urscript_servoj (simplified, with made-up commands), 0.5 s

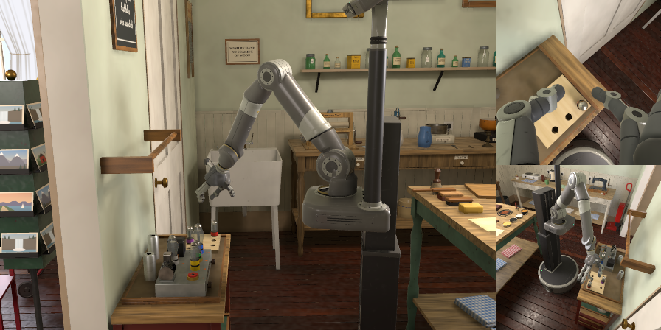R joints 12 31 -14 118 -3 -5 107, 625 -280 971, 49 -32 -81, -54 -84 1, 43, tips 0 -34 176, 30 125 157, 0 32 178, -30 124 157. Torso joints 811. Base. Camera 15 1673 1540, 21 -96 -20, -98 -21 -1
servoj([0.2093, 0.5476, -0.2424, 2.0595, -0.0560, -0.0855, 1.8590])
rq_move(183)
set_thumb([0.000, -0.034, 0.176])
set_index([0.030, 0.125, 0.157])
set_middle([0.000, 0.032, 0.178])
set_ring([-0.030, 0.124, 0.157])
set_torso([0.811])
set_base([0.000, 0.000, 0.0000])

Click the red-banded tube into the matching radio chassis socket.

servoj([0.6234, 0.7176, 0.0245, 1.9667, -0.4926, -0.3262, 2.0067])
rq_move(182)
set_ring([-0.030, 0.124, 0.158])
set_torso([0.812])
set_base([0.000, 0.000, -0.0002])
